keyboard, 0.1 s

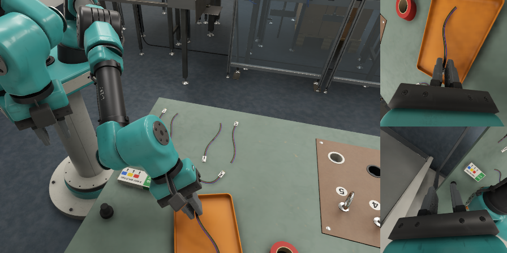R -281 385 383, 0 100 1, 87 -1 49, 29. L 4 528 292, 50 81 -32, -87 45 -21, 9. Camera 1400, -1 70 72, 100 1 0

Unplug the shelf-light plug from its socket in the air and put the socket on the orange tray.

L> f6 x9
